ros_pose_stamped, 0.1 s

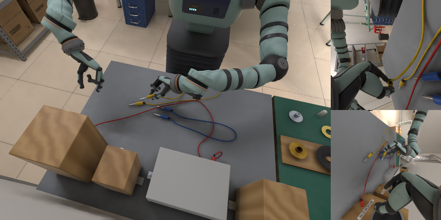R 592 -315 155, 66 -2 -75, -7 99 -9, 26, tips 12 13 104, 12 65 105, 5 37 62. L 516 -123 74, 41 -57 -71, 81 59 0, 3, tips 13 -27 104, 13 -49 106, 6 -37 58. Base. Camera 897 -2 635, -50 -9 -86, -23 97 3
right_pose: {position: {x: 0.5921, y: -0.3150, z: 0.1555}, orientation: {x: -0.046, y: 0.934, z: -0.029, w: 0.353}}
right_gripper: {position: 0.0257}
right_thumb: {thumb_x: 0.0120, thumb_y: 0.0127, thumb_z: 0.1041}
right_index: {index_x: 0.0124, index_y: 0.0654, index_z: 0.1052}
right_middle: {middle_x: 0.0054, middle_y: 0.0367, middle_z: 0.0621}
left_pose: {position: {x: 0.5160, y: -0.1235, z: 0.0740}, orientation: {x: 0.420, y: 0.825, z: -0.171, w: 0.337}}
left_gripper: {position: 0.0031}
left_thumb: {thumb_x: 0.0128, thumb_y: -0.0272, thumb_z: 0.1043}
left_index: {index_x: 0.0133, index_y: -0.0490, index_z: 0.1056}
left_middle: {middle_x: 0.0055, middle_y: -0.0368, middle_z: 0.0578}
base: {forward: 0.0000, left: 0.0000, turn_left: 0.000}

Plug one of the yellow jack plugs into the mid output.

right_pose: {position: {x: 0.5921, y: -0.3151, z: 0.1555}, orientation: {x: -0.046, y: 0.934, z: -0.029, w: 0.353}}
right_gripper: {position: 0.0254}
right_thumb: {thumb_x: 0.0122, thumb_y: 0.0128, thumb_z: 0.1041}
right_index: {index_x: 0.0126, index_y: 0.0657, index_z: 0.1049}
right_middle: {middle_x: 0.0054, middle_y: 0.0374, middle_z: 0.0625}
left_pose: {position: {x: 0.5405, y: -0.0736, z: 0.0834}, orientation: {x: 0.336, y: 0.863, z: -0.137, w: 0.352}}
left_gripper: {position: 0.0000}
left_thumb: {thumb_x: 0.0138, thumb_y: -0.0392, thumb_z: 0.1003}
left_index: {index_x: 0.0153, index_y: -0.0370, index_z: 0.1006}
left_middle: {middle_x: 0.0055, middle_y: -0.0368, middle_z: 0.0557}
base: {forward: 0.0002, left: 0.0000, turn_left: 0.001}
